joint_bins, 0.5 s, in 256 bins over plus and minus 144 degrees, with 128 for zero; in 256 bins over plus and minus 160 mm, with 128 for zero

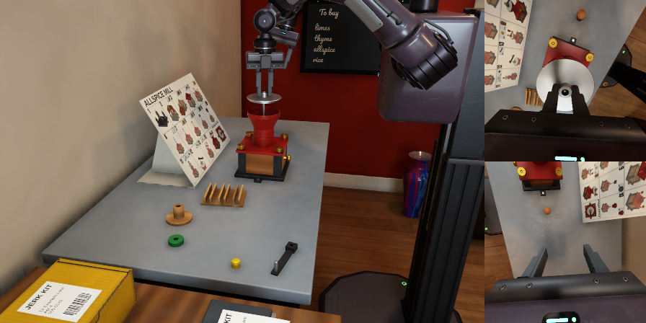R joints 144 66 -122 110 -81 24 -135, 478 -296 303, 24 20 -95, 97 -5 24, 64. L joints 134 4 -120 91 -64 43 -82, 474 -10 263, 0 1 -100, -97 -24 0, 22. Torso joints 703. Base. Camera 287 1181 553, 19 -90 -40, -98 -21 -1

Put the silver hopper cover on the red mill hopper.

128 128 128 128 128 128 128 149 127 128 128 129 129 127 129 0 128 128 128 128
